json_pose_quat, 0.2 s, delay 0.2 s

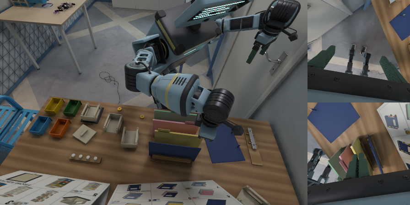R 583 -377 1021, -3 11 -99, 53 -84 -11, 3. L 476 99 1115, 0 0 -100, 0 -100 0, 110. Base. Camera 696 -721 1583, -49 40 -78, 62 79 2
{"right": {"position": [0.583, -0.377, 1.021], "rotation": [0.056, -0.959, -0.276, 0.001], "gripper": 0.003}, "left": {"position": [0.476, 0.099, 1.115], "rotation": [0.000, -1.000, 0.000, 0.000], "gripper": 0.110}, "base": [0.000, 0.000, 0.000]}

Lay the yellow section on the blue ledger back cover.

{"right": {"position": [0.532, -0.392, 0.999], "rotation": [-0.023, -0.923, -0.379, 0.057], "gripper": 0.040}, "left": {"position": [0.475, 0.099, 1.115]}}
